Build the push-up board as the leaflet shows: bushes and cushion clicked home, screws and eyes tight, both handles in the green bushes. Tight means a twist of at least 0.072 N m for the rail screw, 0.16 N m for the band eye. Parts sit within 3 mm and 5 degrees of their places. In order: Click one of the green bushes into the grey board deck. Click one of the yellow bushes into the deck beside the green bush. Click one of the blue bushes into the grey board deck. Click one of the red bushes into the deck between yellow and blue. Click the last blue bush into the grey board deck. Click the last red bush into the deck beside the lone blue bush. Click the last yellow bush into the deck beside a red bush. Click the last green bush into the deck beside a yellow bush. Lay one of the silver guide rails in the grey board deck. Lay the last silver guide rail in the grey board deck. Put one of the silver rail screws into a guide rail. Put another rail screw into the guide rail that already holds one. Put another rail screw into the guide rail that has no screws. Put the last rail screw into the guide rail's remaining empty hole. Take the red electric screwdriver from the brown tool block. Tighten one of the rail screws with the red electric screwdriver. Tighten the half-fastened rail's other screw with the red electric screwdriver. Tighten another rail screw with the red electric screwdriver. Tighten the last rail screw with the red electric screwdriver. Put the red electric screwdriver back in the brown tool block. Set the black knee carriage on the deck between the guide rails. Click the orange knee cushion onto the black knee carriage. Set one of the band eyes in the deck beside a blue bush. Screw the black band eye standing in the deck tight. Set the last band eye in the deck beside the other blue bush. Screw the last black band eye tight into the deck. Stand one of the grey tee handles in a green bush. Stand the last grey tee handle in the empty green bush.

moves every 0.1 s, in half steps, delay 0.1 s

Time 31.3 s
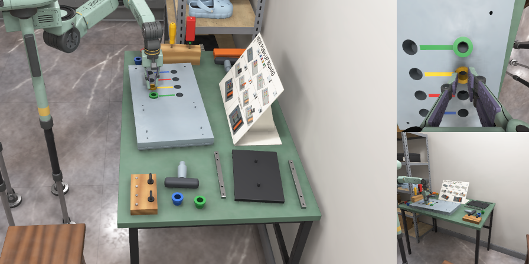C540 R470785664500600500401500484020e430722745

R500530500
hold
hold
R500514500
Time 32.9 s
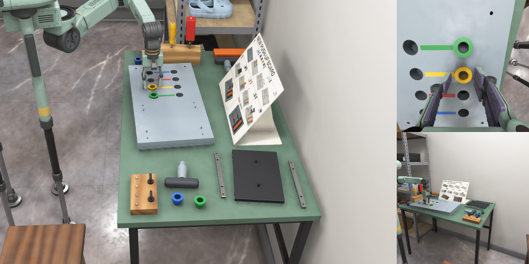C540 R470785664500600500401500484052e430721745

R500504500
hold
hold
R500500500500500500474
hold
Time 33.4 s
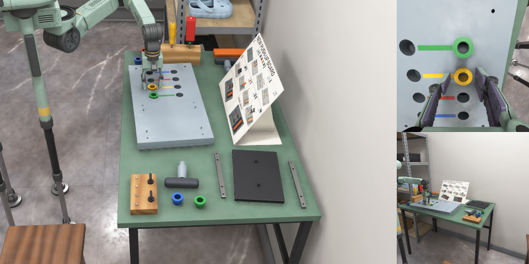C540 R470787663500600500401500484052e430722745

hold
hold
hold
hold
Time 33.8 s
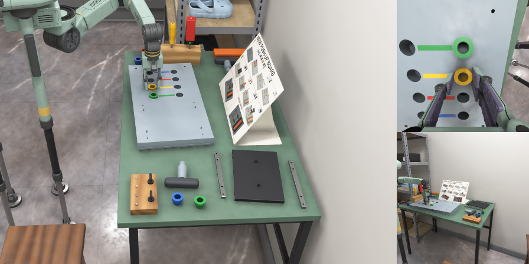C540 R470787663500600500401500484037e430722745

hold
hold
R500498500
R500496500
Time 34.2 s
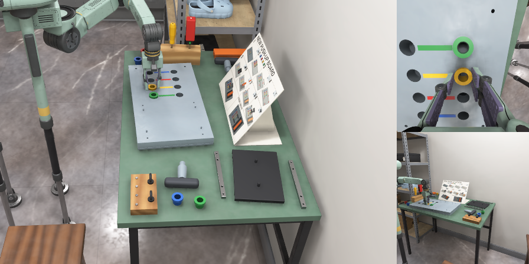C540 R470787663500600500401500484036e430722745

R500494500
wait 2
R500494500500500500518
R500492500
hold
R500496500
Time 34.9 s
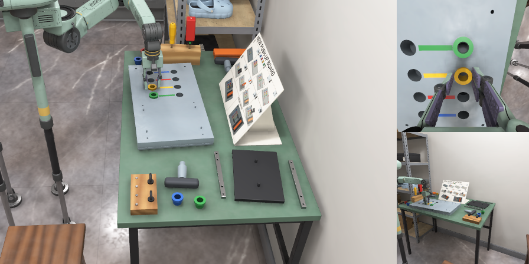C540 R470786663500600500401500484042e430722745

R500492500
R500484506
R490476532
R479472565
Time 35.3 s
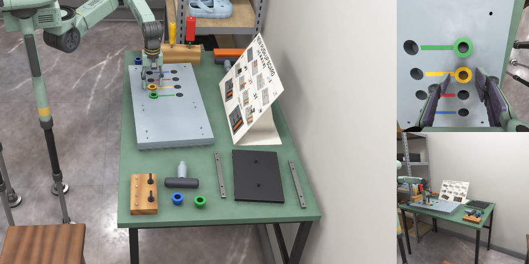C540 R470784664500600500401500484054e430721745

R470482591e410512555
R466496605
R464506612
R464506609
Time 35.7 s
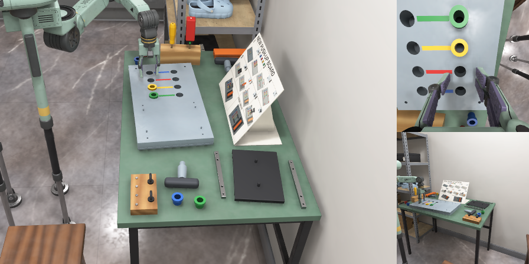C540 R464780681501600500401501484054e412723755

R464506609
R465506611
R465508611
R465508611501498502500
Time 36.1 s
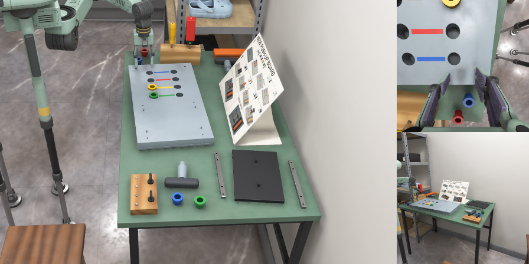C540 R457782703501600500401500484054e389727762

R468516598
R473522583
R483518551
R494510521
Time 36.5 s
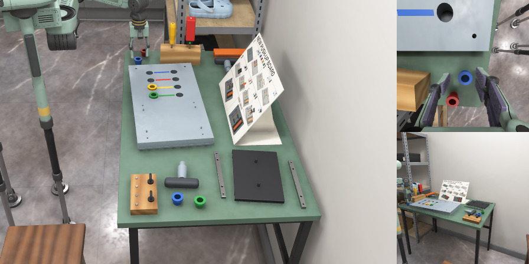C540 R450785724500600499401500484054e369732763

hold
hold
hold
R497522497
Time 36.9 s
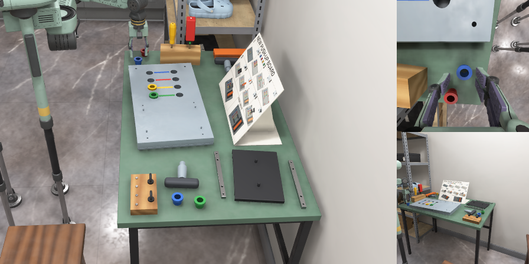C540 R450786726500600500401500484054e367733763

R495540497
R496534498
R497512500
hold
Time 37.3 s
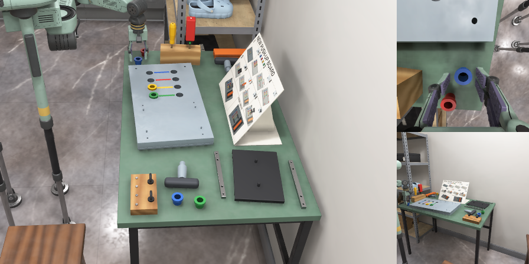C540 R449791726500600500401500484054e367736763

hold
R500500500500500500470
hold
hold
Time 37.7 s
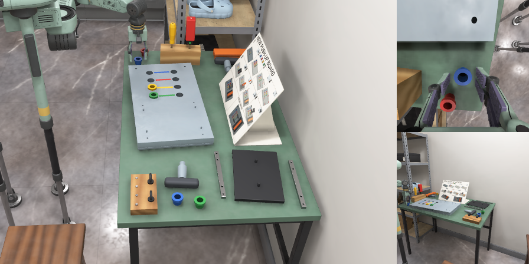C540 R449792726500600500401500484053e367736763

hold
hold
hold
hold
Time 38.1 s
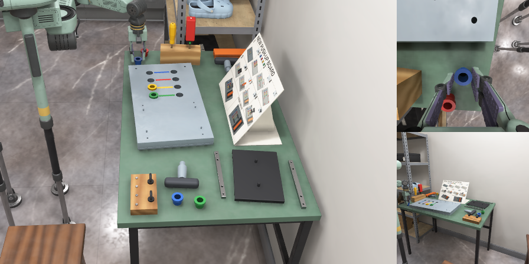C540 R449792726500600500401500484037e367736763

hold
R502494499
R503466495
R508438485
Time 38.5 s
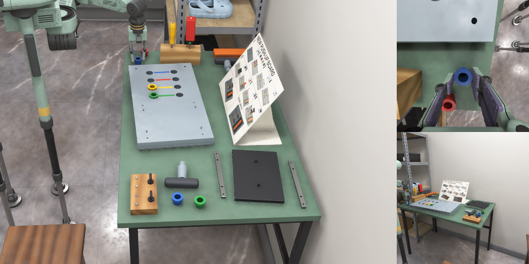C540 R449791726500600500401500484036e367735763

R520430459
R533442433
R541458413
R546468406
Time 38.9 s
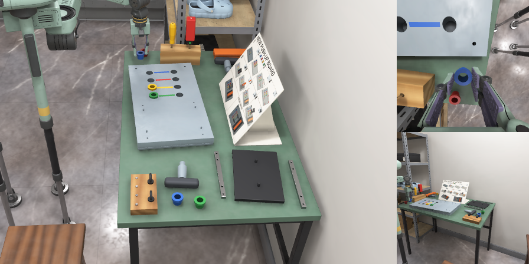C540 R454778716500600501401500483036e375728763

R546480403
R546490406
R534518429
R524538454
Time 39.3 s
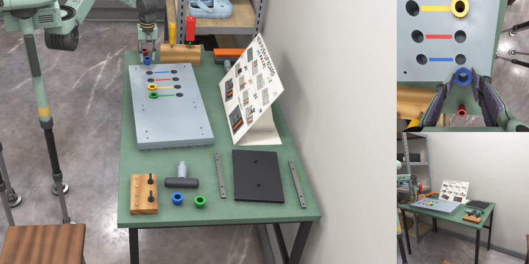C540 R463774697500600501401500484036e396721760

R510536481
R504518492
hold
hold
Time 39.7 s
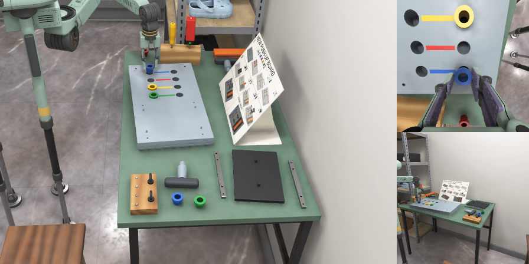C540 R465780693500600500401500483036e403722758

hold
R498506501
R497510500
R497512500
R500510500
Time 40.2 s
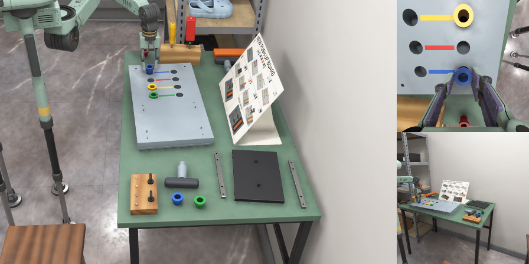C540 R465781693500600500401500484036e403723759

R501508502
hold
R500500500
hold
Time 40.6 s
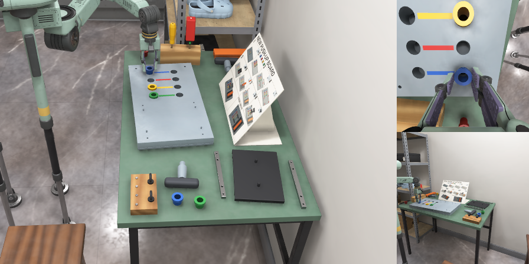C540 R465783693500600500401500484036e403723759

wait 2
R500516500
R500530500
R500526500
hold
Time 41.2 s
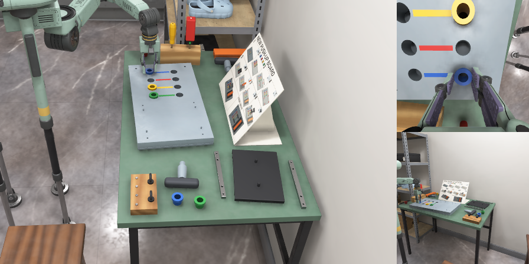C540 R465786693500600500401500484036e403725759

hold
R500502500500500500512
R500500500
R500498500
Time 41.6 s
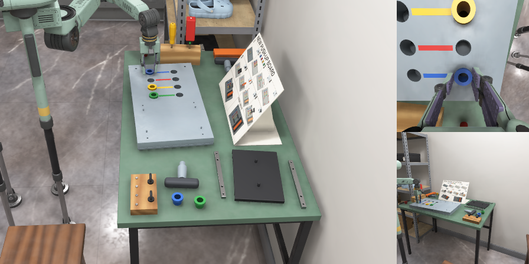C540 R465787693500600500401500484041e403725759

R500496500
R498492501
R498488501e498502501
R498490501
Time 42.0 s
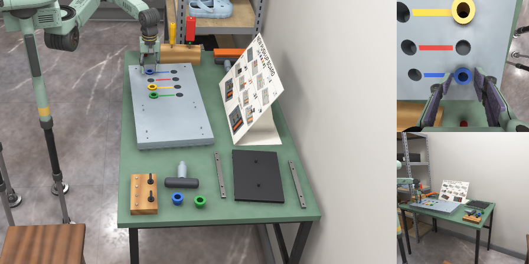C540 R465786693500600500401500484049e403725759

hold
hold
R500500500500500500472
R500498500
R500500500
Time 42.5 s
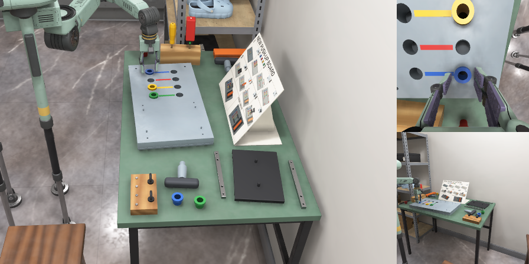C540 R465785693500600500401500484047e403725759

R500504500
R500512500
R500516500
R499520498
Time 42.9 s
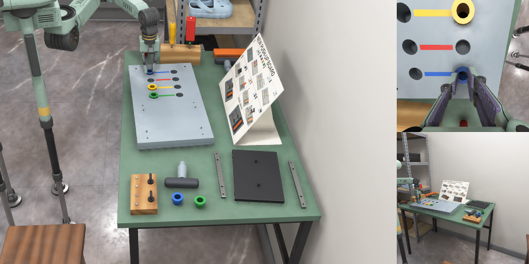C540 R465785693500600500401500484020e403726759

R499528498
R500530500
hold
hold
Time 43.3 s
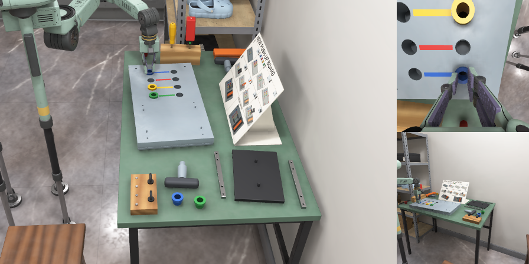C540 R465786693501600500401501483020e403726759

R500512500
R500500500
R500496500
hold
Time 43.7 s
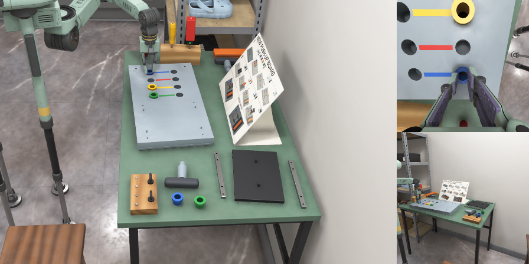C540 R465785693500600500401500484021e403726759

hold
hold
R500498500500500500532
R500496500
R500498500
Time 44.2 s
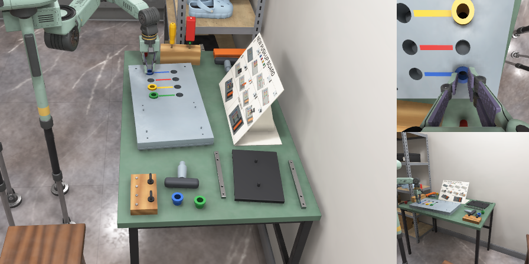C540 R465785693500600500401500484023e403725759

R501504502
R500512500
R500514500
R500510500
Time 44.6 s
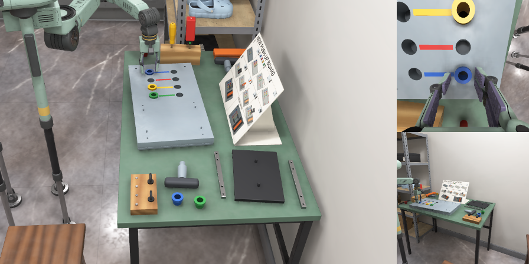C540 R465786693500600500401500484053e403726759

R500504500
hold
hold
R500500500500500500474
hold
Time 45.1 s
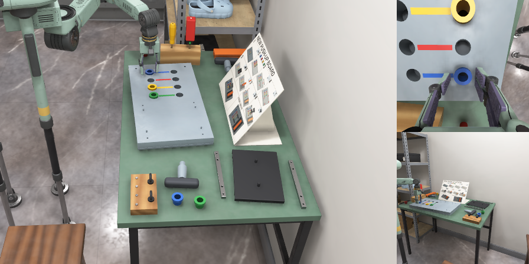C540 R465787693500600500401500484053e403726759

hold
hold
hold
hold
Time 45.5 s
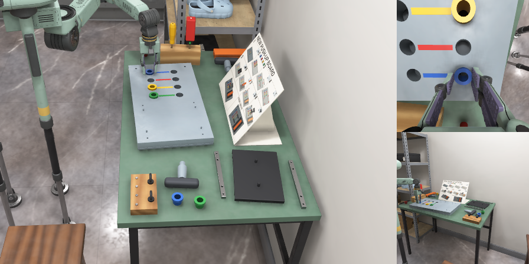C540 R465787693500600500401500484037e403726759

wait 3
R500496500
hold
R500494500
hold
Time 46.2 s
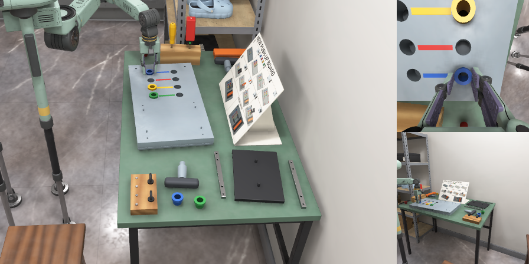C540 R465787693500600500401500484036e403726759

hold
R500494500500500500518
R500492500
hold
R500496500
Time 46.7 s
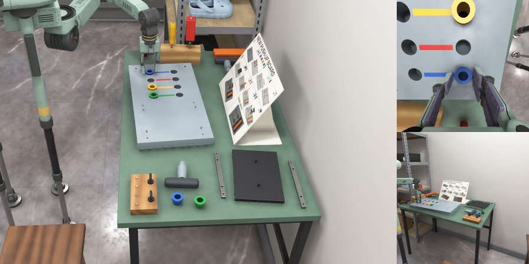C540 R465786693500600500401500484051e403726759

R500492500
R498484504
R494476534
R489472567
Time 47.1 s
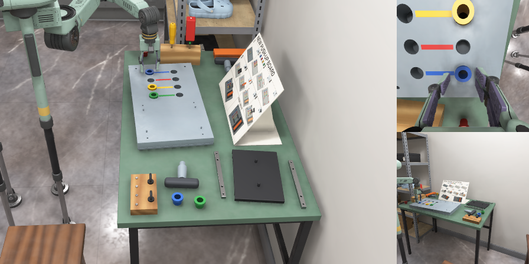C540 R465783694500600500401500484054e403725759

R482482596
R480498609
R482508615
R482508618
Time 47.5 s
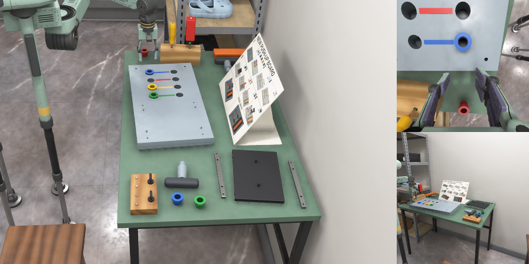C540 R461781714500600500401500484054e387726762

R480508619
R479510615
R481516605
R486522588
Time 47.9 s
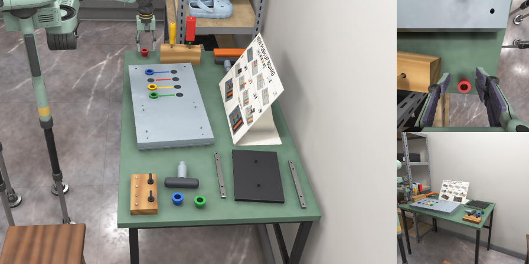C540 R457783737500600499401500484054e372730763

R490518553
R497510518
hold
hold
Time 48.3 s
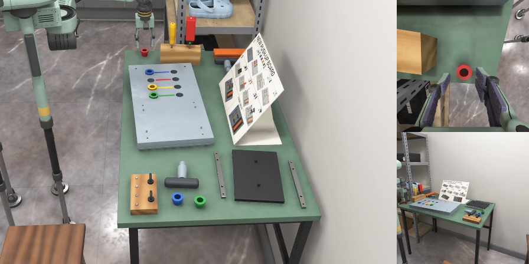C540 R455786747500600500401500484054e367732763

hold
R497524497
R495542497
R496536498
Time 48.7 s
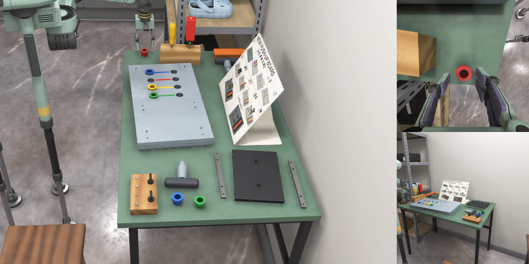C540 R455789746500600500401500484054e367733763

hold
hold
hold
R500500500502500499470
hold
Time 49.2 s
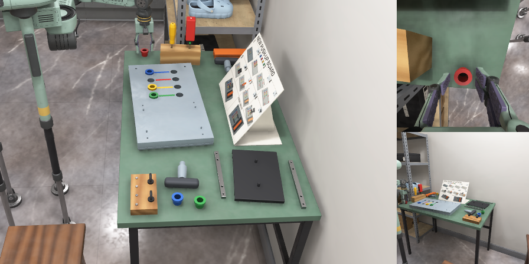C540 R455792746500600500401500484054e366735763

hold
hold
hold
hold
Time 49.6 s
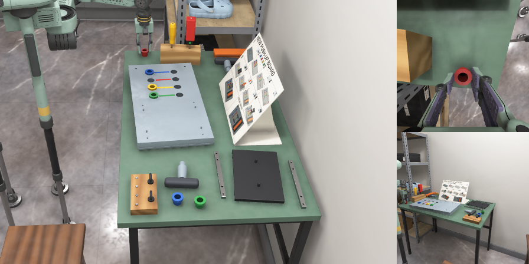C540 R455792746501600501401501484036e366735763

hold
hold
R500482497
R501450489
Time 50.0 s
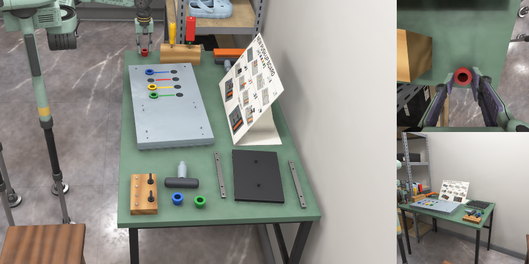C540 R455792746501600501401501484035e366735763

R506434466
R511440438e534474500
R516460413e545478501
R518476401
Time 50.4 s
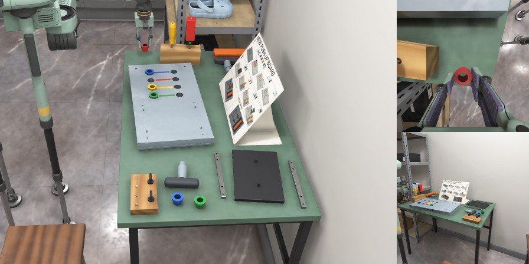C540 R456781740501600501401501484035e369730763

R518484398498500501500
R519488395
R520488397
R520486397
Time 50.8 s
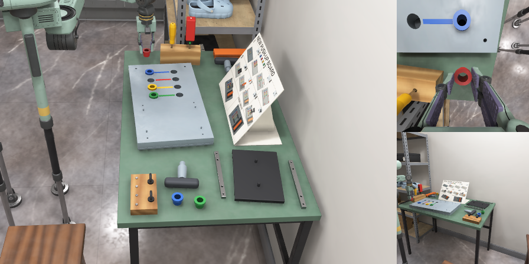C540 R460777719500600501401500483035e381725762

R519486395
R520486397
R519492395
R520500397
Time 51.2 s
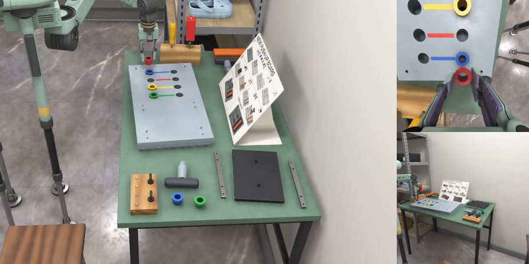C540 R464774697500600501401500484035e398719759

R516516413
R512538440
R507542468
R502528487
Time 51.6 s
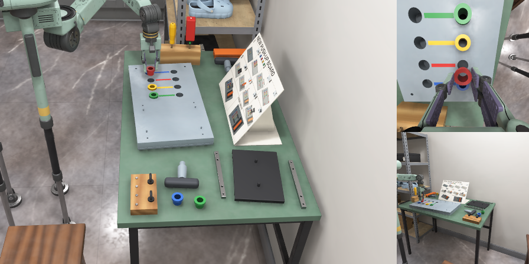C540 R467777680500600501401500483035e414716753

R500508497
hold
hold
R500504503
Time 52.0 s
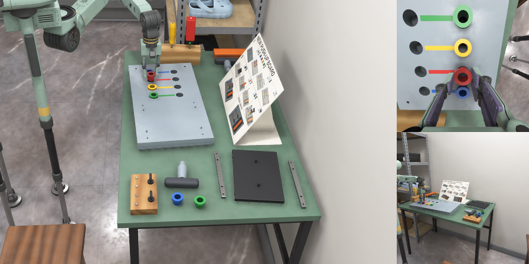C540 R467780678500600500401500483035e416718752

R500508503
R498512501
R500512500
hold
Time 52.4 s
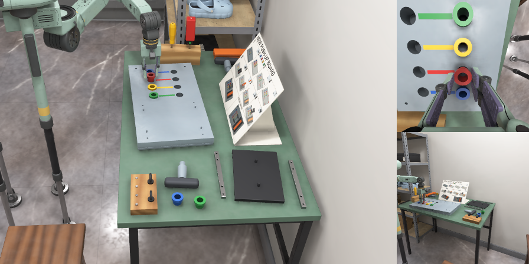C540 R467782678500600501401500484035e416719752

R500502500
hold
hold
R500516500
R500530500
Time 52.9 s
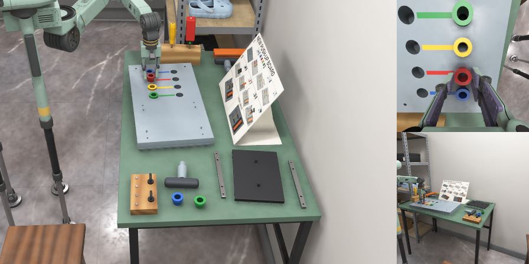C540 R467783678500600501401500484035e416719753

R500526500
hold
hold
R500502500500500500513
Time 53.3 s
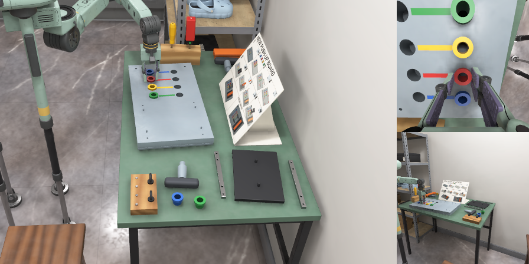C540 R467787678500600501401500484035e417721753

hold
R500500500
R500496500
R500490500
